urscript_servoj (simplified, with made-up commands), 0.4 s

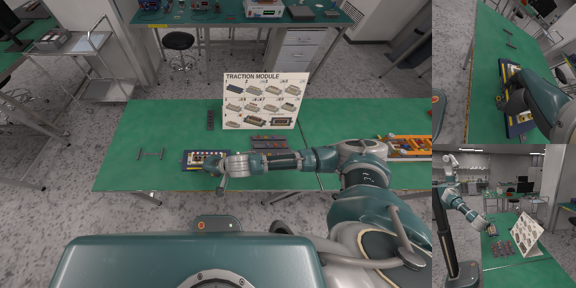R joints 56 43 -104 123 22 -44 41, 332 20 43, 0 0 -100, 49 87 0, 15, tips 15 26 124, 15 68 126, 6 44 74, -10 40 66, -22 39 59. Torso joints 785. Base. Head 0 60. Camera 119 -3 690, 50 0 -87, 0 -100 0
servoj([0.9739, 0.7497, -1.8208, 2.1468, 0.3913, -0.7702, 0.7239])
rq_move(215)
set_thumb([0.015, 0.026, 0.124])
set_index([0.015, 0.068, 0.126])
set_middle([0.006, 0.044, 0.074])
set_ring([-0.010, 0.040, 0.066])
set_little([-0.022, 0.039, 0.059])
set_torso([0.785])
set_base([0.000, 0.000, 0.0000])
set_head([0.0015, 1.0500])

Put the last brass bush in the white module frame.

servoj([0.9520, 0.7491, -1.8240, 2.1058, 0.3760, -0.7338, 0.7138])
set_index([0.015, 0.067, 0.126])
set_base([0.000, 0.000, -0.0004])
